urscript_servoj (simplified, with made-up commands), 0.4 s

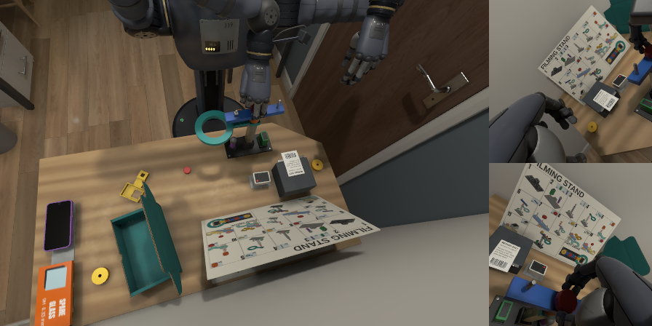R joints 146 4 -110 111 105 -73 112, 406 49 253, -1 2 -100, 97 -24 -1, 28, tips 16 25 124, 25 67 126, 6 67 125, -10 42 56, -22 42 51. L joints 118 79 -70 123 105 -94 29, 380 300 333, 0 0 -100, -94 34 0, 43, tips 14 -18 124, 24 -76 126, 6 -76 125, -10 -40 66, -22 -39 59. Torso joints 576. Base. Camera 750 -140 784, -33 20 -92, 24 96 12
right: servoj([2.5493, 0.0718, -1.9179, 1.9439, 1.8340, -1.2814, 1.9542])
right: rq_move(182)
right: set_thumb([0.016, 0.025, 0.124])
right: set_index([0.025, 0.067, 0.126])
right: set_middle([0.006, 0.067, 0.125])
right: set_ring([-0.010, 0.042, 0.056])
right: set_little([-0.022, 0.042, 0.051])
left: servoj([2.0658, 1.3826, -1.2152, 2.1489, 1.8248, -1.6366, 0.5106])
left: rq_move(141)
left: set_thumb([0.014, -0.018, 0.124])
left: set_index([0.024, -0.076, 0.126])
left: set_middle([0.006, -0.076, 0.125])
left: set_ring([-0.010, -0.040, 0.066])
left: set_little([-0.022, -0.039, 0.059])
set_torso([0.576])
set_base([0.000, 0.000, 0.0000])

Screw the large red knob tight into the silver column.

right: servoj([2.3621, -0.1178, -1.8431, 1.5898, 2.0634, -1.8117, 2.5865])
right: rq_move(220)
right: set_thumb([0.018, 0.039, 0.121])
right: set_index([0.023, 0.059, 0.124])
right: set_middle([0.006, 0.062, 0.123])
right: set_ring([-0.011, 0.042, 0.057])
right: set_little([-0.021, 0.041, 0.052])
left: servoj([2.0650, 1.3850, -1.2153, 2.1515, 1.8249, -1.6343, 0.5107])
